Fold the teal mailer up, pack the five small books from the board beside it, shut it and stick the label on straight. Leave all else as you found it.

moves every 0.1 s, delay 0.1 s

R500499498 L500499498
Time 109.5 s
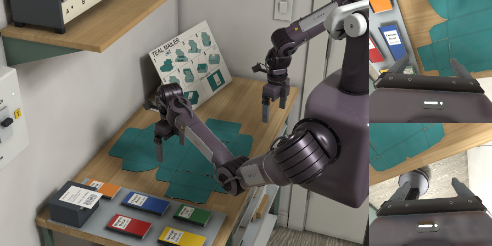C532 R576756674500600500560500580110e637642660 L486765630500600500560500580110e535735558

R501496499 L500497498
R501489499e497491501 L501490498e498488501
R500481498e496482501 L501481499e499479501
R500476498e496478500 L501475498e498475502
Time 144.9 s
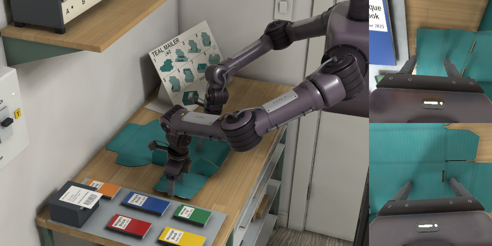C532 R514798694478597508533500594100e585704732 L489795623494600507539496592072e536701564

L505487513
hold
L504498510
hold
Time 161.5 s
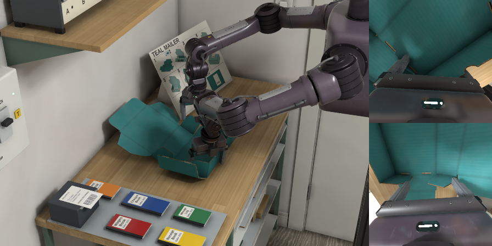C532 R511780705504600498407504537110e574685726 L516798656492598515593502537110e534700579

hold
hold
R515499496498503495500
R525495493497505493500e502493507
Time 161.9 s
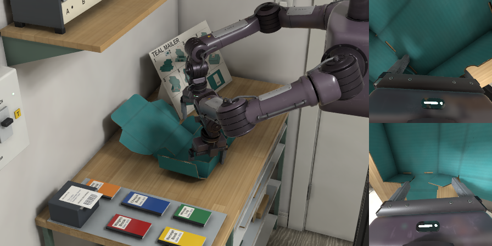C532 R512780705505600498408506538110e574685725 L516798656492598515593502537110e534700579

R527498491498503495500e505491511
R523503492500501499492e506493512
R516509495501500502500e507498511
R510512497502500504483
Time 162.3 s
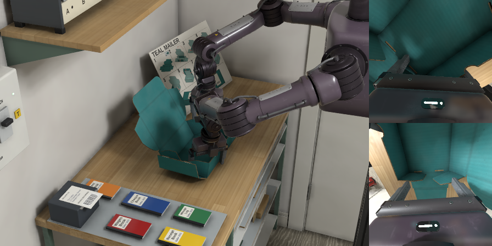C532 R521778702507600497409507541110e577681732 L516798656492598515593502537110e534700579

R508512498502500504500
R507510499501500503490
R505509499
R503508500500501499500
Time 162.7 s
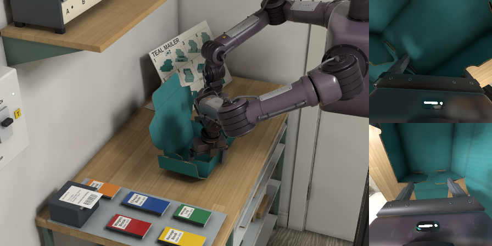C532 R523781701499600500409499541088e580681736 L516798656492598516593502537110e534700579

hold
R502507500
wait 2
R503509499499500499492
R504510499
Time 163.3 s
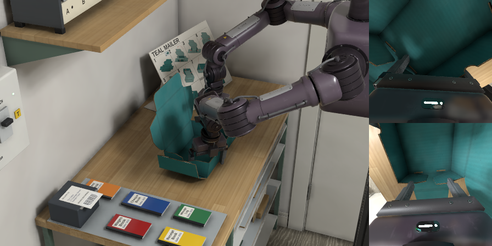C532 R523781701498600501409498542087e581682736 L516798656492598516593502537110e534700579

hold
R504510498
R502508497
R501508495
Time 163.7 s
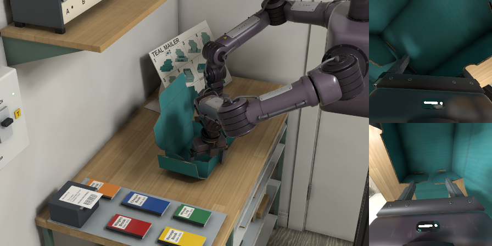C532 R523782701498600500409498542079e581682737 L516798656492598515593502537110e534700579

R501508494
R501508494
R501508496
hold
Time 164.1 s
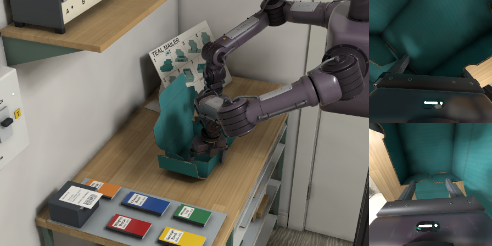C532 R523782699498600500409498542079e580682735 L516798656492598515593502537110e533700579

hold
hold
L505500497e499497497
L508488496
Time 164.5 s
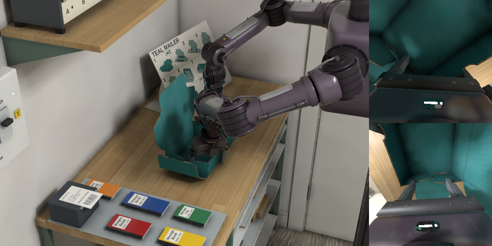C532 R523782699498600500409498542078e580682735 L516798656492598516593502537110e534700579

R502508500500500499500 L510469496
L511454495
L511450495
L507452496500499500464
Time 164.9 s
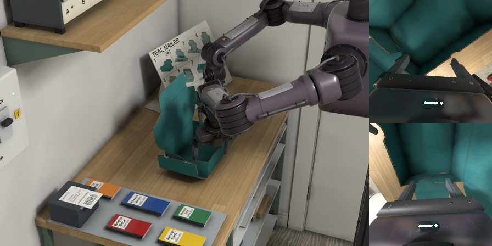C532 R523782699498600501409498542079e580682735 L520784654493598516592500538110e532695574

L494464494501494505500
L482477490502489509500e499486486
L478483487503486511500e501490486
L476483487503486513500
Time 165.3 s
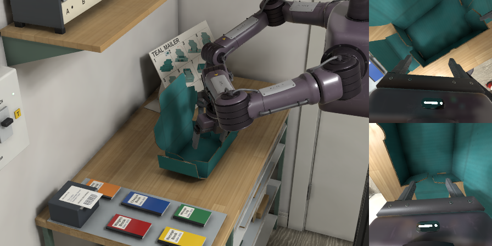C532 R523782699498600501409498542079e580682735 L516770651482597517587507549090e531688568

L476484486503486513500
L475485485503486512500
L472488479504486512500
L468493473505486511500
